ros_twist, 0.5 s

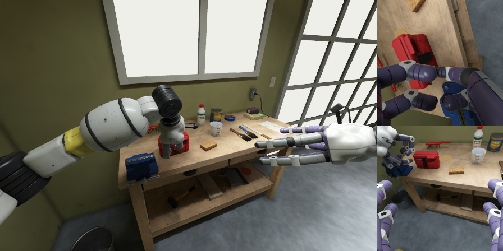R 550 -448 284, 76 46 -46, 47 -88 -11, 202, tips 29 -117 235, 29 116 235, -29 116 235, -29 -116 235. L 803 -76 162, 49 -11 -87, -85 17 -50, 0, tips 0 0 234, 29 -18 173, -29 -18 173, -29 18 173. Camera 160 -18 592, 88 -18 -44, -20 -98 0

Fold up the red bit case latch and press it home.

right_twist: {linear: {x: 0.000, y: 0.000, z: 0.000}, angular: {x: 0.00, y: 0.00, z: 0.00}}
right_gripper: {position: 0.202}
right_thumb: {thumb_x: 0.000, thumb_y: 0.000, thumb_z: 0.000}
right_index: {index_x: 0.000, index_y: 0.000, index_z: 0.000}
right_middle: {middle_x: 0.000, middle_y: 0.000, middle_z: 0.000}
right_ring: {ring_x: 0.000, ring_y: 0.000, ring_z: 0.000}
left_twist: {linear: {x: -0.100, y: 0.066, z: 0.086}, angular: {x: 0.01, y: 0.04, z: 0.01}}
left_gripper: {position: 0.000}
left_thumb: {thumb_x: 0.000, thumb_y: 0.000, thumb_z: 0.000}
left_index: {index_x: 0.000, index_y: 0.000, index_z: 0.000}
left_middle: {middle_x: 0.000, middle_y: 0.000, middle_z: 0.000}
left_ring: {ring_x: 0.000, ring_y: 0.000, ring_z: 0.000}
